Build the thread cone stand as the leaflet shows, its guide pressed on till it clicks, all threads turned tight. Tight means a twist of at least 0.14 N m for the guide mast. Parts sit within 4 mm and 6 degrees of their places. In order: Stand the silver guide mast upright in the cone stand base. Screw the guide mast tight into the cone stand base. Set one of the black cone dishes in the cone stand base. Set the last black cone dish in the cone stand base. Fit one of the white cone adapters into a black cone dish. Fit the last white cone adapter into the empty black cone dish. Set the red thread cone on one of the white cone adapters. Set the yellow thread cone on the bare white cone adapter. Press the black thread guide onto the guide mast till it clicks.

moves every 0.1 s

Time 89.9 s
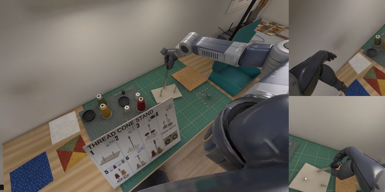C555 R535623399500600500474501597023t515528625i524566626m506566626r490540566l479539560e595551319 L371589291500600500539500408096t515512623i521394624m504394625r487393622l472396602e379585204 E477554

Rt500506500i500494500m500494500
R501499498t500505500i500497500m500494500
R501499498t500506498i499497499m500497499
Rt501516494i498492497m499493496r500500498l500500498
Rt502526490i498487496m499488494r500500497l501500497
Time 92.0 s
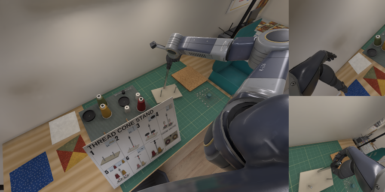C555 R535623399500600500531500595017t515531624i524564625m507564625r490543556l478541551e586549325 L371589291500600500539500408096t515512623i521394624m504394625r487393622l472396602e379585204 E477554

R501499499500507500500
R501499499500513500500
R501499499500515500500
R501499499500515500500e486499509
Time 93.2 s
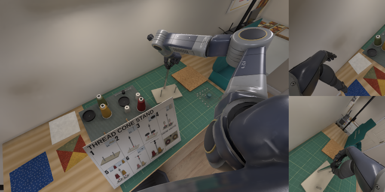C555 R535623399499600500578500563017t515531624i524563625m507563625r490543556l478541551e574551333 L371589290500600500539500408096t515512623i521394624m504394625r487393622l472396602e379585204 E477554

hold
R502499499500507500500e491499504
R502499499500513500500
R501498498500515499500
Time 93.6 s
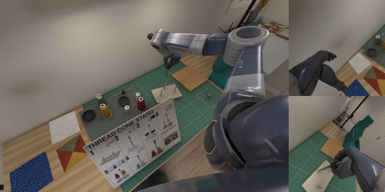C555 R535623399499600500583501555017t516531624i524563625m507563625r490543556l478541551e571551334 L371589290500600500539500408096t515512623i521394624m504394625r487393622l472396602e379585204 E477554

R502499498500515500500
R502499499500515500500
R502498498500515500500
R502499498500515500500
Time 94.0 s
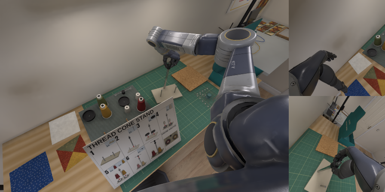C555 R535623399499600500594501535017t516531624i524563625m507563625r490543556l478541551e566554336 L371589290500600500539500408096t515512623i521394624m504394625r487393622l472396602e379585204 E477554

R502499498499515500500e483501505
R502498498499515500500
R502499498500514500500
R502499498500509500500
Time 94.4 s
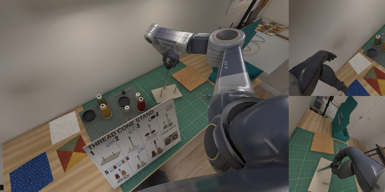C555 R535623398499600500599501513017t516531624i524563625m507563625r490543556l478541551e560555338 L371589290500600500539500408096t515512623i521394624m504394625r487393622l472396602e379585203 E477554

hold
hold
R502499498
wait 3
Rt503524491i498487496m499489495
R502499498500498500500t501510497i499495498m499495498
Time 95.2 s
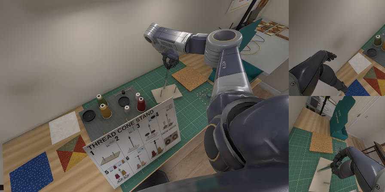C555 R535623399499600500599501510017t516531624i524563625m507563625r490543556l478541551e559555338 L371589290500600500539500408096t515512623i521394624m504394625r487393622l472396602e379585203 E477554

R502499498500489500500t500499500i500501500m500501500
R502499498500479500500t500498500i500502500m500502500
R502499498500468500500t499497500i500503500m501504500
R502499499500459500500t499497500i500504500m500504500e534488487
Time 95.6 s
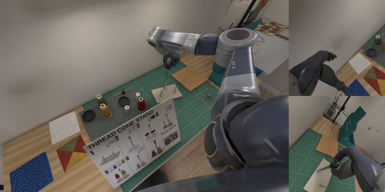C555 R535623399500600499589501546024t516527625i524566625m507566625r490543556l478541551e566553336 L371589290500600500539500408096t515512623i521394624m504394625r487393622l472396602e379585204 E477554

R501499499501455500500t499494500i499505500m500505500r500498504l500500502
R500500499500454501500l500499503e537491481
R500500499500454501500t499497500r500498507l501498506
R500499499500455501500l500499504e533497478
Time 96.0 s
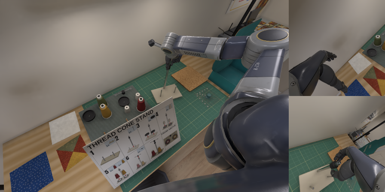C555 R535623399500600499539501592033t515522625i524571626m507570625r490541561l478540555e582549328 L371589291500600500539500408096t515512623i521394624m504394625r487393622l472396602e379585204 E477554

R499499499500456501500
R500499499500457501500t500501500r500500502l500500502e523500481
R500499499501464501500r500500502
R500498500502474501500
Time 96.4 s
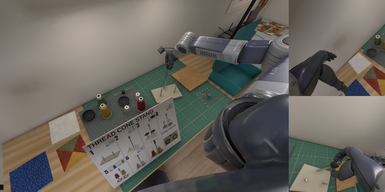C555 R535623399501600499482501598032t515523625i523571626m507570625r490541564l478540558e593549320 L370589291500600500539500408096t515512623i521394624m504394625r487393622l472396602e379584204 E477554

R500498500501485501500r500500502l500500502
hold
Rl501500501
hold
Rt500504500i500496500m500497500
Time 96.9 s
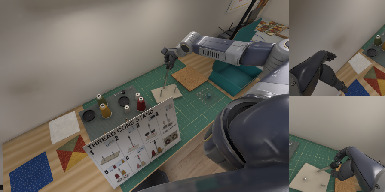C555 R535622399500600500473500596032t515523625i523571626m507570625r490541566l479540559e595550318 L370589291500600500539500408096t515512623i521394624m504394625r487393622l472396602e379584204 E477554

R500500499t500506500i500494500m500495500
R500501499
Rt500506500i500494500m500495500
Rt500505500i500499500m500495500
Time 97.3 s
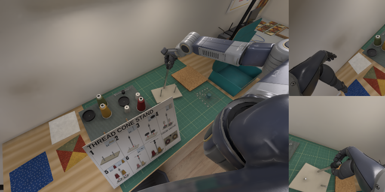C555 R535623399500600500474500596021t515529625i524565626m507565625r490541566l479540559e595551318 L371589291500600500539500408096t515512623i521394624m504394625r487393622l472396602e379584204 E477554

Rt500503499i500497499m500498499
Rt501514495i499493497m499494497r500500498l500500499
Rt502523491i498488496m499490495r500500497l500500497
Rt502524491i498488496m499489495
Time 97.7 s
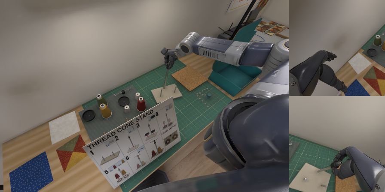C555 R535623399500600500474500596018t516531624i524564625m506564625r491541564l479540557e595551318 L371589291500600500539500408096t515512623i521394624m504394625r487393622l472396602e379584204 E477554

R501499499500501500500t502524491i498487496m500488495r500500497
R501499499500506500500r499500497l501500498
R501499499500511500500t502524491l501501498
R501499499500514500500t503525490i498487496m499488495r500500497l500501498e492493507
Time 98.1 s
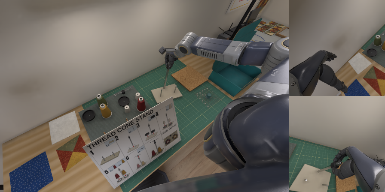C555 R535623399500600500482500598017t515531624i524564625m507564625r490540561l479540555e594550319 L371589291500600500539500408096t515512623i521394624m504394625r487393622l472396602e379584204 E477554

R501499499500515500500l500500498
R501499499500516500500t503526490i498486496m499487495r500501497l500500498
R501499499500516500500l500501498
R501499499500515499500
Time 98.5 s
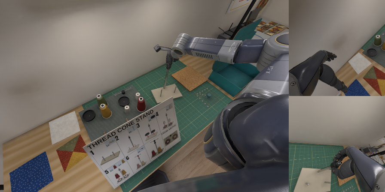C555 R535623399500600500508500600017t515531624i524563625m506564625r490541558l478541552e591549322 L371589291500600500539500408096t515512623i521394624m504394625r487393622l472396602e379585204 E477554

R501499499500515499500i497486495r500501498l500501498
R501499499500515500500e488496509
R501499499500514500500
R501499498500509500500
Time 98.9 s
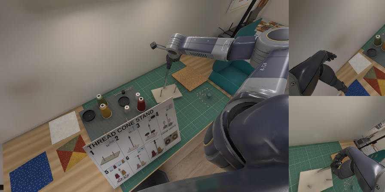C555 R535623399500600500529500596017t515531624i524563625m506564625r490542556l478542551e587548325 L371589291500600500539500408096t515512623i521394624m504394625r487393622l472396602e379585204 E477554

hold
hold
R502499498499506500500
R502499499499513500500
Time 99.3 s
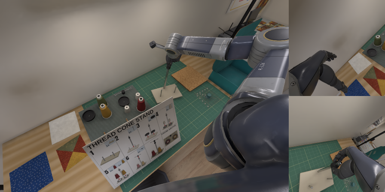C555 R534623399500600499536501593017t516531624i524563625m506564625r490542556l478541551e585548326 L371589290500600500539500408096t515512623i521394624m504394625r487393622l472396602e379584204 E477554

R501499499500515500500
R501499498500515499500
R501499498500515500500
R502499498500515500500e487501508
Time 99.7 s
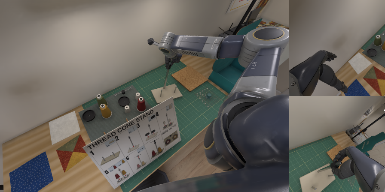C555 R535623399500600500557500582017t516531624i524563625m506564625r490542556l478541551e581549329 L371589290500600500539500408096t515512623i521394624m504394625r487393622l472396602e379585204 E477554

R502499498500515500500
R502499498500515500500
R502499498500515500500
R502499498499514500500
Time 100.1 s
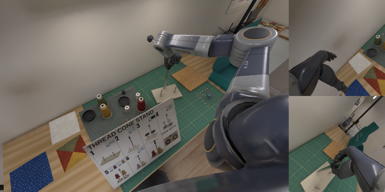C555 R535623399500600500574500567017t516531624i524563625m506563625r490542556l478541551e576550332 L371589290500600500539500408096t515512623i521394624m504394625r487393622l472396602e379585204 E477554

R502499498499509500500
hold
hold
R502499498500506500500e491498504
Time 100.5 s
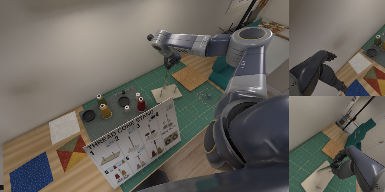C555 R535623399499600500578501562017t516531624i524563625m506563625r490542556l478541551e573551333 L371589290500600500539500408096t515512623i521394624m504394625r487393622l472396602e379585204 E477554

R502499498500513500500
R502499498500515500500
R502499498500515500500
R502499498500515500500
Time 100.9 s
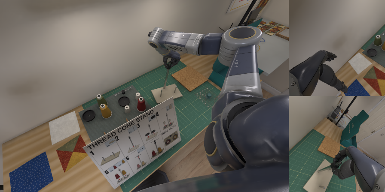C555 R535623399500600500590500544017t514531624i524563625m506564625r490542556l478541551e568552335 L371589290500600500539500408096t515512623i521394624m504394625r487393622l472396602e379584203 E477554

R502499497499515500500
R502499497499515500500
R502499497500516500500
R502499497500516500500
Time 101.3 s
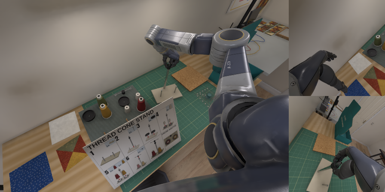C555 R535623399500600500598500522016t512531624i524562625m506564625r490542556l478541551e563554337 L371589290500600500539500408096t515512623i521394624m504394625r487393622l472396602e379585203 E477554

R502499497500514500500e483502505
R502499497500509500500t508527489r499501500
hold
R502499497499501500500t510527489m499487494
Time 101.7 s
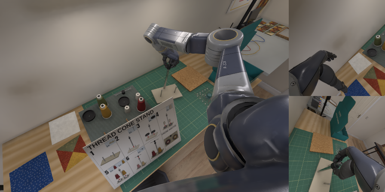C555 R535623399500600500599500511016t511531624i524562625m506564625r490543556l478542551e559554338 L371589290500600500539500408096t515512623i521394624m504394625r487393622l472396602e379585203 E477554

hold
Rt511527489
R501499498500500500500
hold
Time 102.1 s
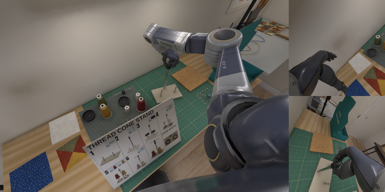C555 R534623399500600500599500512016t512532624i524562625m506564625r490543556l478542551e558555338 L371589290500600500539500408096t515512623i521394624m504394625r487393622l472396602e379585203 E477554

hold
Rt511527489
Rt510523491i497489496m500489495
Rt504510497i499495498m500495498
R503499497500499500500t499500500i500501500m500501500
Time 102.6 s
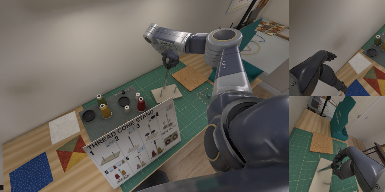C555 R534623399500600500599500512017t512531624i524562625m506564625r490543556l478542551e558555338 L371589290500600500539500408096t515512623i521394624m504394625r487393622l472396602e379585203 E477554

R502499497500492501500t500498500i500502500m500502500
R502499498500482501500t499498500i500503500m500504500
R502499498500470500500t499497499i500503500m500505500
R501500499500461500500t501494500i500506500m500505500r500499502l500499503e530487489
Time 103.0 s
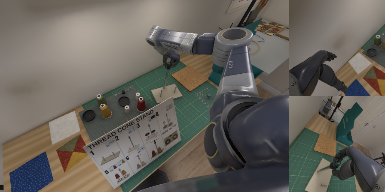C555 R535623399500600500593500537024t512527624i524566625m506567625r490543556l478542551e566553336 L371589290500600500539500408096t515512623i521394624m504394625r487393622l472396602e379585204 E477554

R500500500500456500500t502495500i499504500r500498506
R500500499500455500500r500499505l501498506
R500499499500455501500t502499500r500499503l500499504e535494480
R501499499500455501500r500500502l500500503
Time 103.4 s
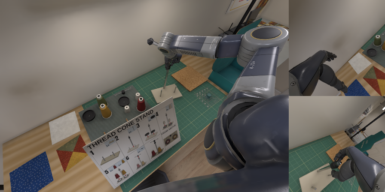C555 R535623399500600499556500583032t514523624i524570625m506570625r490541561l478540555e581548329 L371589291500600500539500408096t515512623i521394624m504394625r487393622l472396602e379585204 E477554

R501499498500454501500r500500502l500500502e532500477
R500500498500455501500e525498480
R501499500501463501500r500500502l501500502e516498486
R501498501501472501500r500500502
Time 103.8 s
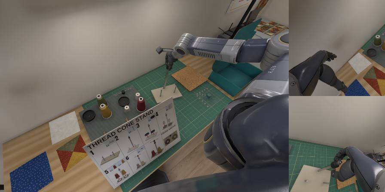C555 R535624399501600499487501599032t515523624i524570625m506571625r490541564l478539558e592547320 L370589291500600500539500408096t515512623i521394624m504394625r487393622l472396602e379585204 E477554

R500498500501484501500l501500501
Rr500500501
R500500499500499500500r500499501
hold
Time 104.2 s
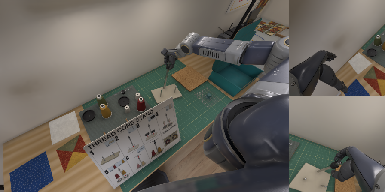C555 R535623399500600500472500596032t515523624i524570625m506571625r490541565l479540559e594549319 L370589291500600500539500408096t515512623i521394624m504394625r487393622l472396602e379585204 E477554

hold
R501499499t500502500i500498500m500499500
Rt500504500i500496500m500496500
R501499499
Rt500504500i500496500m500496500
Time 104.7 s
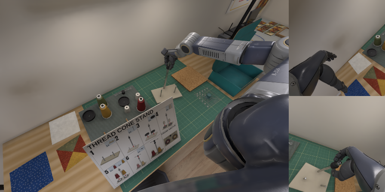C555 R535623399500600500472500596026t515526624i524567625m506568625r490540566l479539559e594549319 L370589291500600500539500408096t515512623i521394624m504394625r487393622l472396602e379585204 E477554

Rt500503500i500496500m500496500
Rt500503500i500501500m500496500
Rt500503500i500501500m500496500
R501499498t500503500m500501500
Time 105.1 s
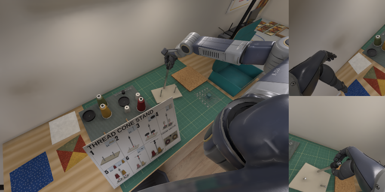C555 R535623399500600500473500596021t515529624i524567625m506564625r490540566l479539559e594549319 L371589291500600500539500408096t515512623i521394624m504394625r487393622l472396602e379585204 E477554

Rt501504499i500496499m500498499
Rt501510497i499493498m500494497r500500497l500500498
Rt501515495i499490497m500490496
Rt501517494i498490497m500490496l501500497
Ri499490498r500500497
Rt501516495l501501498
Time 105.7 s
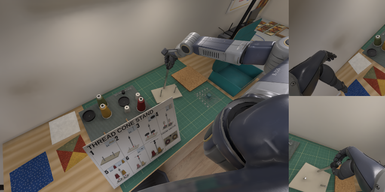C555 R535623399500600500473500596018t515531623i524565625m506564625r490540563l479540556e594549318 L371589291500600500539500408096t515512623i521394624m504394625r487393622l472396602e379585204 E477554

Rr500500497l500500498
Rr500500497l500500498
hold
Rr500501497l500501498
R500499499500504500500
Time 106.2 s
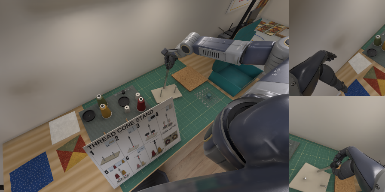C555 R535623399500600500473500596018t515531624i524564625m506564625r490540559l479540553e594549318 L371589291500600500539500408096t515512623i521394624m504394625r487393622l472396602e379585204 E477554

R500499499500508500500
R500499498500510500500i498491497r500501499l500501498e494494505
R501499498500511500500
R501499499500511500500
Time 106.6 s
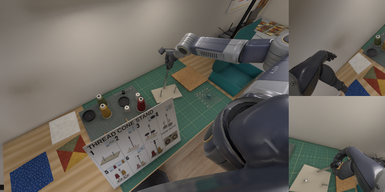C555 R535623399500600500486500599017t513531624i524564625m507564625r490541557l478541551e593547320 L371590291500600500539500408096t515512623i521394624m504394625r487393622l472396602e379585204 E477554

R501499499500511500500t505518494i498491497m499490496r500501499
R501499498500511500500t506521493i498490497m499489496
R501499498500511500500t507524491i498489496m499487495r500501499e492496506
R501499499500511500500t508525490i498488496m499486494r500501499
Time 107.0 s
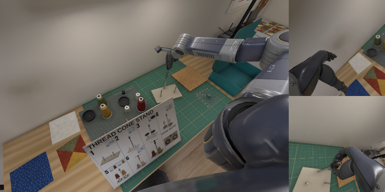C555 R535623399500600500503500600016t511532623i524563625m506564625r490542556l478542551e590546322 L371589291500600500539500408096t515512623i521394624m504394625r487393622l472396602e379585204 E477554

R502499499500511499500t509524491i497488496
R502499499500512499500t510524491
R502499499499512500500
R502499499499511500500t512524491
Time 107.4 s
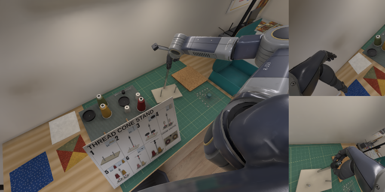C555 R535623399500600500519500598016t510532623i525563625m506564625r490543556l478542551e588546324 L371589291500600500539500408096t515512623i521394624m504394625r487393622l472396602e379585204 E477554

R502499499500511500500
R502499499500512500500
R502499499500512500500t513524490i497488496e490498507
R502499499500508500500
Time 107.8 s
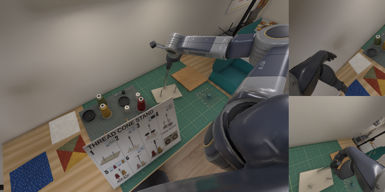C555 R535623399500600500535500594015t511532623i524564625m505561624r490543556l478542551e584546326 L371589291500600500539500408096t515512623i521394624m504394625r487393622l472396602e379585204 E477554

Rt512525490i497486495m500490496
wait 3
Rt513525490m500491496
R499499499
hold
hold
Rt509516495i498491497m500494498
Rt502503500i500498500m500499500
Rt500499500i500501500m500501500
Rt500498500i500503500m500503500
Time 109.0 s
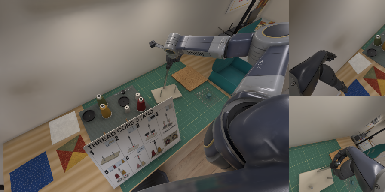C555 R535623399500600500537500593018t511530624i525565625m505562624r490543556l478542551e583546327 L370589291500600500539500408096t515512623i521394624m504394625r487393622l472396602e379585204 E477554

Rt501497500i500504500m500504500
Rt502493500i500506500m500507500r500499502l500499501
Rt503488500i499510500m500514500
Ri499508500m501511501r500499505l501498505
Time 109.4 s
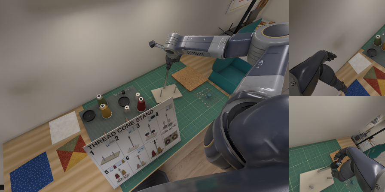C555 R534623399500600499538501593037t513521624i525573625m505573625r490542557l478541552e583546327 L371589291500600500539500408096t515512623i521394624m504394625r487393622l472396602e379585204 E477554

Rr500499504l501499504
Rr500499507
Rt501499501l500499505
Rr500499504
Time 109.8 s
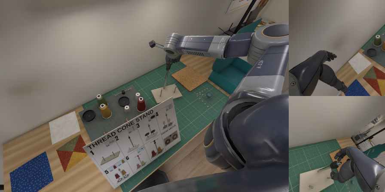C555 R535623399500600499538501593045t515517624i524576625m506577625r490541564l479539557e583546327 L371589291500600500539500408096t515512623i521394624m504394625r487393622l472396602e379585204 E477554

hold
Rr500500501
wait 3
R501500499
hold
hold
R501499498
hold
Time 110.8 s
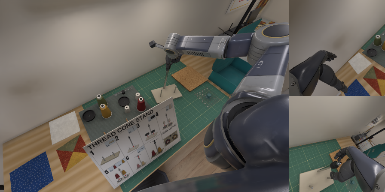C555 R535623399500600499538501593045t515517625i524576625m506577625r490540566l478539559e584546327 L371589291500600500539500408096t515512623i521394624m504394625r487393622l472396602e379585204 E477554

R501499499t500503500i500497500m500497500
Rt500506500i500495500m500495500
Ri500495500m500495500
Rt500505500i500495500m500495500
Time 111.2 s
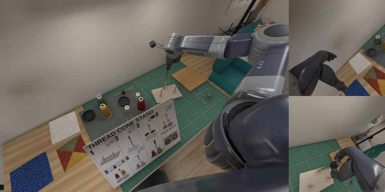C555 R535623399500600499538501593036t515521625i524572625m506572625r490540566l478539559e584546327 L371589291500600500539500408096t515512623i521394624m504394625r487393622l472396602e379585204 E477554

Rt500505500i500495500m500495500
Rt500505500i500495500m500495500
Rt500505500i500495500m500495500
Rt500505500i500495500m500495500
